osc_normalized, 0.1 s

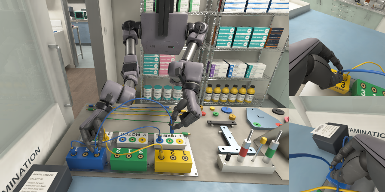R 808 -184 92, 60 38 -70, 39 -91 -16, 0, tips 13 35 124, 21 55 126, 5 45 63, -12 43 55, -28 40 51. L 737 85 171, 37 -61 -70, -78 -62 13, 0, tips 12 -36 124, 21 -57 125, 5 -45 63, -12 -43 56, -28 -40 51. Base. Camera 1203 50 537, -87 -13 -48, -15 99 1

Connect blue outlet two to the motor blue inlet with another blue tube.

[0.000, -0.002, -0.015, 0.000, 0.000, 0.000, 1.00, 0.001, 0.015, -0.006, -0.003, -0.014, -0.007, 0.000, 0.000, 0.000, 0.000, 0.000, 0.000, 0.000, 0.000, 0.000, 0.000, 0.000, 0.000, 0.000, 0.000, 0.000, 1.00, 0.000, 0.000, 0.000, 0.000, 0.000, 0.000, 0.000, 0.000, 0.000, 0.000, 0.000, 0.000, 0.000, 0.000, 0.000, 0.000, 0.000, 0.000]
